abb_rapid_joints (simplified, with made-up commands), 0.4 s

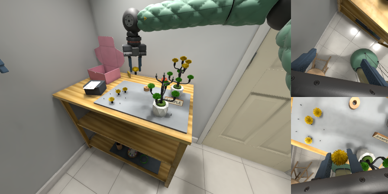R joints 124 22 -104 101 -59 84 61, 677 69 235, 0 0 -100, 23 -97 0, 36. L joints 20 110 -1 110 115 -102 19, 519 632 283, 0 0 -100, 0 -100 0, 110. Torso joints 444. Base. Head 1 35. Camera 147 7 421, 82 1 -57, 1 -100 0
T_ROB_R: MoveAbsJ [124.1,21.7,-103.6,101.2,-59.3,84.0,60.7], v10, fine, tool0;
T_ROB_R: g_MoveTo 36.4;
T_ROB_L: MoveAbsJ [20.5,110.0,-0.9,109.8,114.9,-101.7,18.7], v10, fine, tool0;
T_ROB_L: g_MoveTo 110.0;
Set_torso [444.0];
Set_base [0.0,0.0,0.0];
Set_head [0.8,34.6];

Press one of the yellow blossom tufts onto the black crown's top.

T_ROB_R: MoveAbsJ [128.4,30.3,-101.4,109.5,-56.5,87.8,57.4], v300, fine, tool0;
T_ROB_R: g_MoveTo 20.2;
T_ROB_L: MoveAbsJ [20.4,109.9,-1.0,109.8,114.8,-101.7,18.6], v10, fine, tool0;
